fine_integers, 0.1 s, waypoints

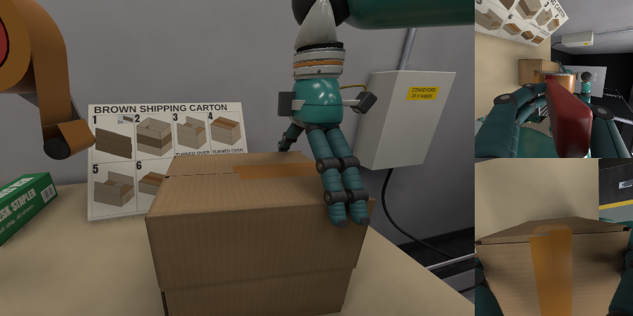R 457 -103 168, -1 -2 -100, -99 -12 1, 126, tips 0 -100 127, 12 100 130, -12 99 131. L 395 353 400, 31 -83 -46, 7 -47 88, 16, tips 0 16 145, 12 -17 146, -12 -18 147. Base. Head 0 20. Camera 201 0 301, 94 0 -34, 0 -100 0
45746,-10322,16792,23346,-20735,144,12610,0,-10025,12693,1152,9998,13018,-1152,9893,13077,39550,35316,40044,20476,2683,2804,1647,0,1586,14492,1151,-1749,14597,-1151,-1792,14670,0,0,0,-12,3500

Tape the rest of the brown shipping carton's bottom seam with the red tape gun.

45885,-10237,16629,23520,-20720,173,12610,0,-9724,12934,1151,9780,13158,-1152,9271,13532,40544,29312,43036,20247,2675,2812,134,0,-1007,12998,1151,-40,13968,-1152,106,14074,1,11,-1,24,3455
